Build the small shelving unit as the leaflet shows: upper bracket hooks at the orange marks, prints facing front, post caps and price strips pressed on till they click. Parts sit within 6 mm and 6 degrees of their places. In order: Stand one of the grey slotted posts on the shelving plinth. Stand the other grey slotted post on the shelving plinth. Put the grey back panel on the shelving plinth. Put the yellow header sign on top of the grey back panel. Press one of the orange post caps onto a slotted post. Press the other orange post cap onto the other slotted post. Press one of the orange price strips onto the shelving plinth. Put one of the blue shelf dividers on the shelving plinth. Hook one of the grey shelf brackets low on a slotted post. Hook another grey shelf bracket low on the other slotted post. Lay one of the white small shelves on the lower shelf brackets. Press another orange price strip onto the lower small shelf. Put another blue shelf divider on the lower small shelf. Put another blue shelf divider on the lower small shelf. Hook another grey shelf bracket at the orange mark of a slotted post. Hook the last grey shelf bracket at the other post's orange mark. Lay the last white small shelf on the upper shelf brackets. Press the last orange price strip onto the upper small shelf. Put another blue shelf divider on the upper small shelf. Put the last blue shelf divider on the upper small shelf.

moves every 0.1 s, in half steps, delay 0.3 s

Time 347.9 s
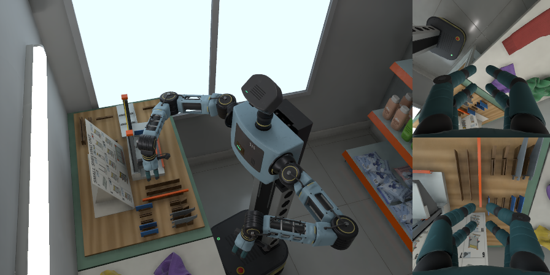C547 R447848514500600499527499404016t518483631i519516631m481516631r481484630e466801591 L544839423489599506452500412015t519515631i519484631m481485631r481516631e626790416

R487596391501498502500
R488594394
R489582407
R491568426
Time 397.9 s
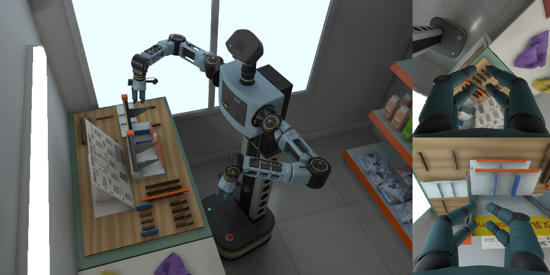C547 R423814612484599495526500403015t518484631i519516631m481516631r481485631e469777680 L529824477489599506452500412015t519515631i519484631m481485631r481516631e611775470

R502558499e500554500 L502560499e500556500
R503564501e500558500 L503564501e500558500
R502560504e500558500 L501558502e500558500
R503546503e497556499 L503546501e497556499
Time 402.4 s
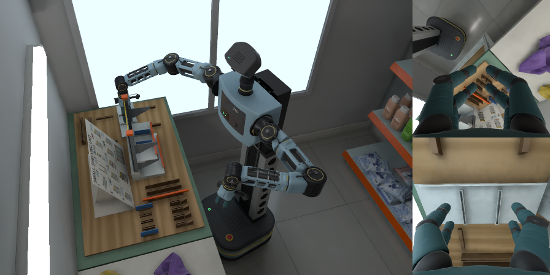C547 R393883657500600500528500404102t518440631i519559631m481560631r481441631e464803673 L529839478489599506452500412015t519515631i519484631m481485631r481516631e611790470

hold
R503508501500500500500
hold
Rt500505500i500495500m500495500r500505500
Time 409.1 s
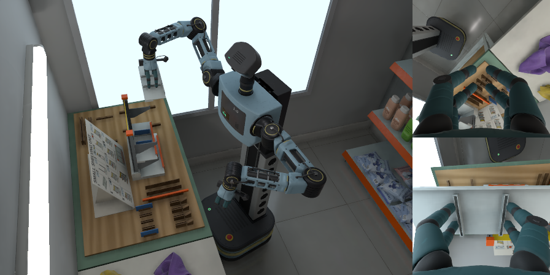C547 R440798630498600501524501403084t518450632i519550632m481550632r481450631e494756685 L529839477489599506452500412015t519515631i519484631m481485631r481516631e611791469

R472572386
R459578391e425482408
R454578400e422500411
R455574413e423520424
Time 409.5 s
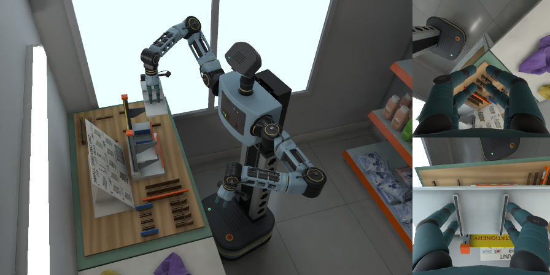C547 R442806610498600501523501403084t518450632i519550632m481550632r481450631e487749675 L529839477489599506452500412015t519515631i519484631m481485631r481516631e611791469

R456566432e430534442
R461556453e443542461
R468542474e458538478
hold
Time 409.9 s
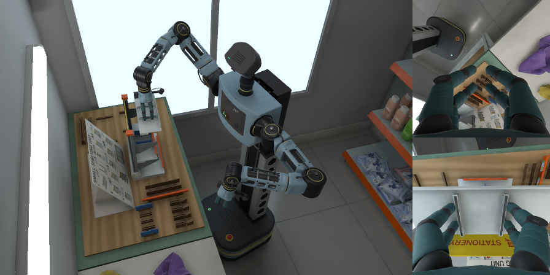C547 R434820592499600501523501403084t518450632i519550632m481550632r481450631e472749658 L529839477489599506452500412015t519515631i519484631m481485631r481516631e611791470

hold
hold
hold
hold
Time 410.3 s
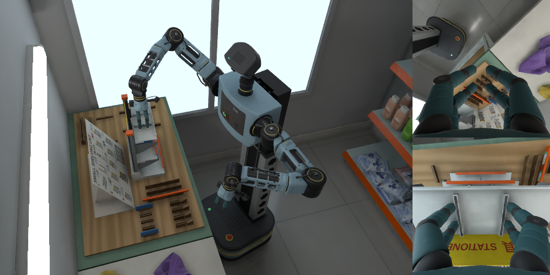C547 R430826589499600500523500403084t518450632i519550632m481550632r481450631e467753655 L529839477489599506452500412015t519515631i519484631m481485631r481516631e611791470

hold
hold
R502500504
R500500504
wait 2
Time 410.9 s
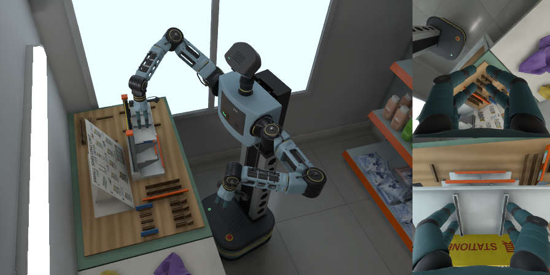C547 R430826589498600499523499403084t518450632i519550632m481550632r481450631e467754655 L529839477489599506452500412015t519515631i519484631m481485631r481516631e611791470

hold
R501504502
R501510502
R499514503
R498514501
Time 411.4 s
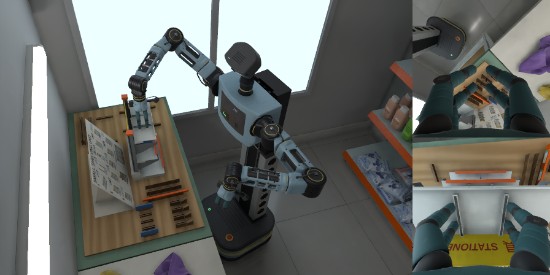C547 R429826589498600499523499403084t518450632i519550632m481550632r481450631e467754655 L529839477489599506452500412015t519515631i519484631m481485631r481516631e611791470

R498510501
hold
hold
hold
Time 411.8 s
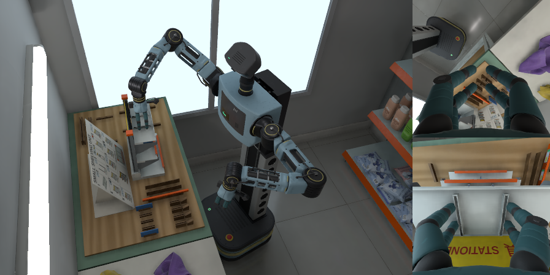C547 R429828589498600499523499403084t518450632i519550632m481550632r481450631e466754655 L529839477489599506452500412015t519515631i519484631m481485631r481516631e611791470

R502506504
R502514504
R501520502
R501520502
hold
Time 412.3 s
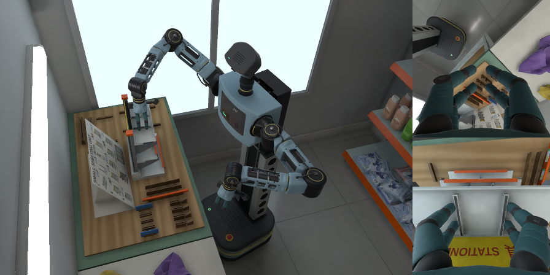C547 R429829589498600499523499403084t518450632i519550632m481550632r481450631e466755655 L529839477489599506452500412015t519515631i519484631m481485631r481516631e611791470

R501506502
hold
hold
hold
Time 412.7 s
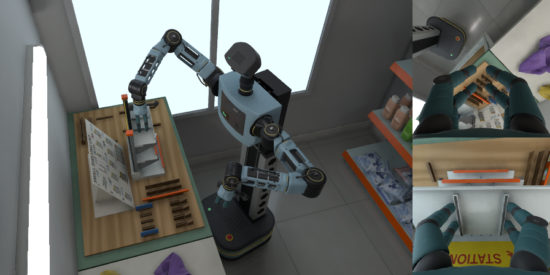C547 R429832589498600499523499403084t518450632i519550632m481550632r481450631e465755654 L529839477489599506452500412015t519515631i519484631m481485631r481516631e611791470

Rt500503500i500495501m500496500r500505501
Rt500501500i500498500m500499500r500502500
Rt500499500i500501500m500501500r500499500
Rt500497500i500503500m500503500r500497500
Rt500495500i500505500m500505500r500495500
Rt500491500i500509500m500509500r500491500
Rt500491499m500510499r500491499
Rt500492499m500509499r500491499
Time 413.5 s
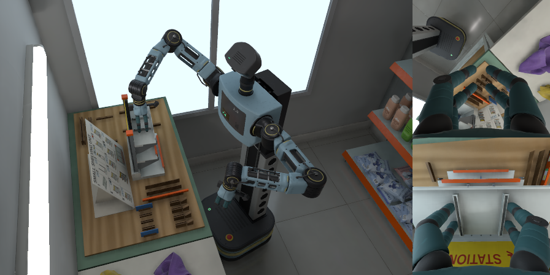C547 R429832589498600499523500403087t518448631i519552632m481552632r481448631e465755654 L529839477489599506452500412015t519515631i519484631m481485631r481516631e611791470

R503498503i500503499m500507499
R503478503
R503456501t500502501i500498500m500497501r500504501
R503442501t500508502i500491502m500489503r500511503
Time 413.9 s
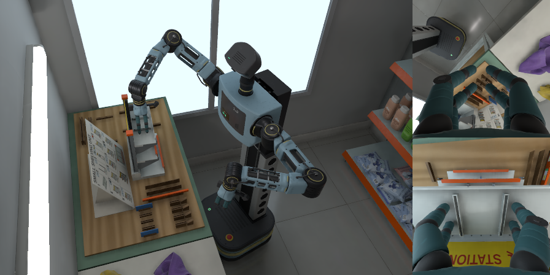C547 R429832589498600499523499403105t518438631i519559632m481561631r481439631e465756654 L529839477489599506452500412015t519515631i519484631m481485631r481516631e611791470

R503442501m500487503r500512503
R503460501t500501500i500499500m500499500r500502500
Rt500502500i500496500m500496500r500504500
R501492502t500497499i500506499m500505498r500494498
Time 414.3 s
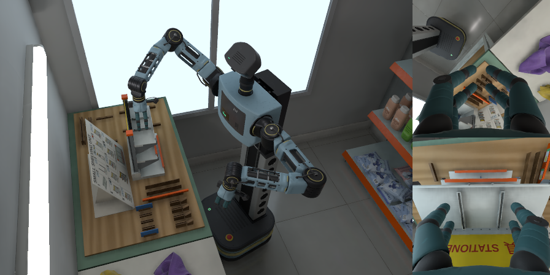C547 R429826589498600499523499403099t518441632i519556632m481558632r481443632e466754655 L529839477489599506452500412015t519515631i519484631m481485631r481516631e611791470

Ri500505499
Ri500506499
hold
R503498503500494500500 L492504508500496500500t500503500i500497500m500497500r500503500
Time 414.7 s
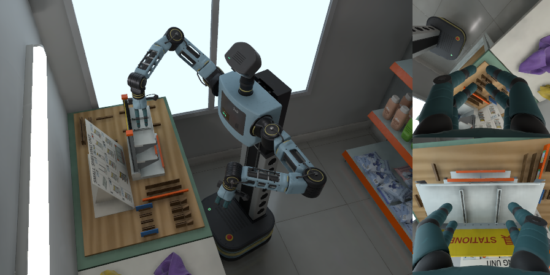C547 R429822589498600499523499403096t518442632i519555632m481556632r481445632e467753655 L529839477489599506452500412015t519515631i519484631m481485631r481516631e611791470

R503498503500486500500 L474514520499490498500
R504498509499474503500 L449528534499484498500t500503500
R504498516497466503500 L426542551500476496500
R508498525497458503500 L411550561500470496500
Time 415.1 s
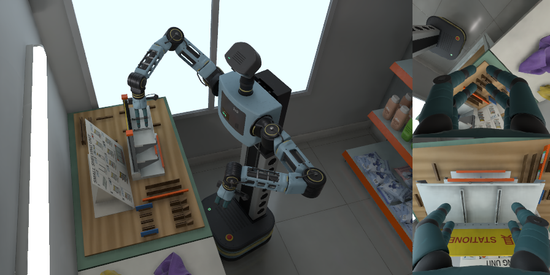C547 R429822589498600499525499403102t518441631i519559631m481559631r481441631e467753655 L528840478489599506453500412017t519516631i519483631m481484631r481517631e611791469

R514498533496456502500 L401556569498466496500
R518498542496454502500 L396558574498466496500
R521500550496454502500 L395558574498464496500
R522500552497452503500 L395558574498464496500e358540512
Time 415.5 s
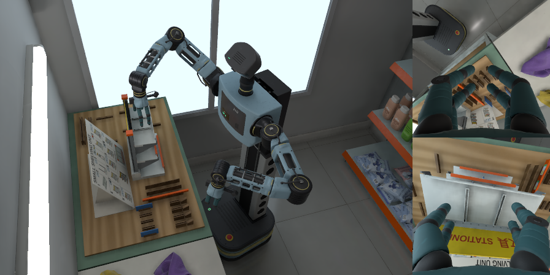C547 R430822592497600497546499411102t518441631i519559631m481559631r481441631e468756661 L514848486492600504468501405021t519519631i519481631m481482631r481519631e592797463

R520500552497452503500 L396560574498464496500e362534523
R520498552499452503500 L396560574498464496500e366536537
R522500552499454503500 L396560572498464496500e370536548
R522498552498454501500 L394560573499464498500
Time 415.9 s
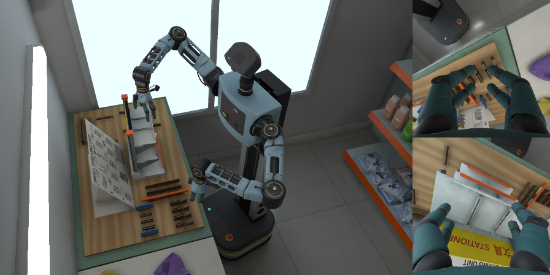C547 R432822599496600494566498424102t518440631i519559631m481559631r481441631e470760669 L499857497494600503485502401021t519519631i519481631m481482631r481519631e574803463

R522500552498454501500 L396560572499466498500
R522500552498454501500 L397558569499466498500
R523500551499452503500 L400556568498466496500
R523500549499452503500 L413550560499470498500
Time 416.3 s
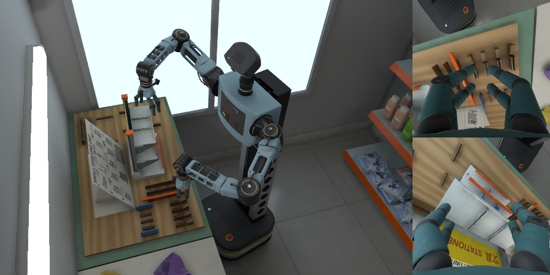C547 R435822607497600491583498445102t518440631i519559631m481559631r481441631e474770679 L481867508497600501505501400021t519519631i519481631m481482631r481519631e553808470

R522500547499454503500 L429540549497476499500
R520500542499454503500 L453528533498482501500
R518498532499454503500
R514498522499458503500
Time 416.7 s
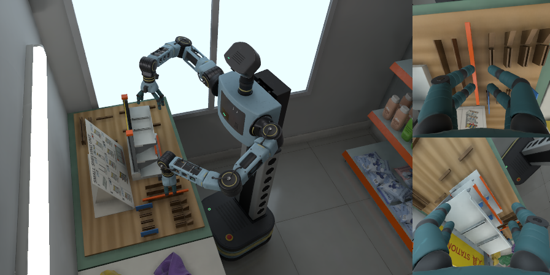C547 R438822616498599488595499469102t518440631i519559631m481559631r481441631e477785686 L465876519501600500523500403021t519519631i519481631m481482631r481519631e535813483

R510498513498464501500
R507500506500474500500
hold
hold
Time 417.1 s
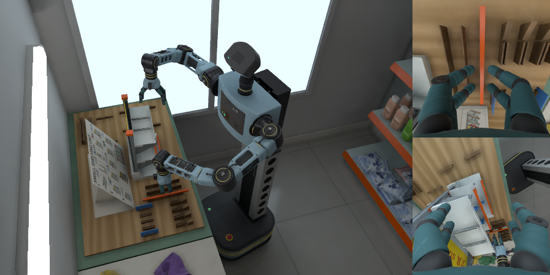C547 R440822621499599486600500494102t518440631i519559631m481559631r481441631e478798687 L460878522501600500528500404021t519519631i519481631m481482631r481519631e530815490

R503498501
L502498499
hold
hold
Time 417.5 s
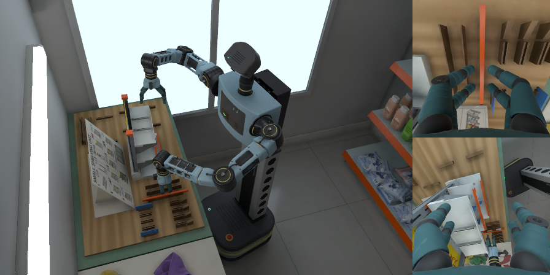C547 R440822621501599486600500502102t518440631i519559631m481559631r481441631e478799687 L460879522500600500528500404021t519519631i519481631m481482631r481519631e530815490

hold
R506498498
L501498497
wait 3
L504514500
L504530500
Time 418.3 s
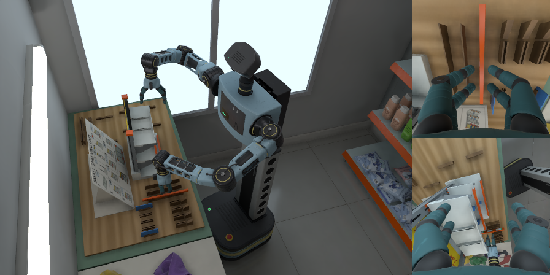C547 R441822621500599486600500502102t518440631i519559631m481559631r481441631e478799687 L460878521500600500529500404021t519519631i519481631m481482631r481519631e529815490

L506544500
L504548500
L506546500501502502500
L504538498
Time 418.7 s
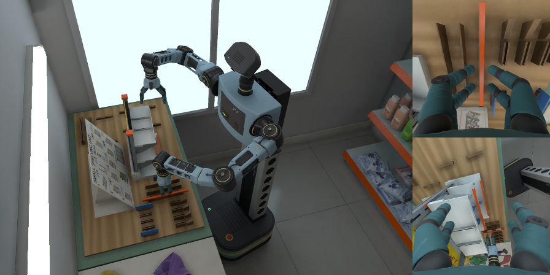C547 R441822621501599486600500502102t518440631i519559631m481559631r481441631e478799687 L460882521500600500528500404021t519519631i519481631m481482631r481519631e530817491

L504526498
hold
hold
Lt500494500i500506500m500505500r500495500
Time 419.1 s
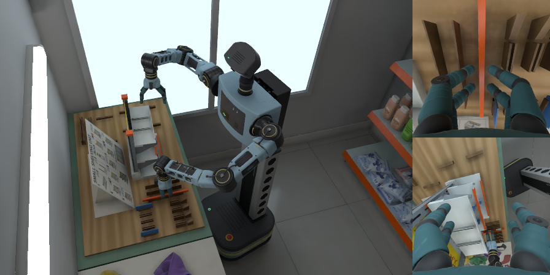C547 R441822621501599486600500502102t518440631i519559631m481559631r481441631e478799687 L460889521500600500528500404021t519519631i519481631m481482631r481519631e530819492

hold
Li500506500m500505500r500495500
Lt500494500i500506500m500505500r500495500
Lt500494500i500506500m500505500r500495500
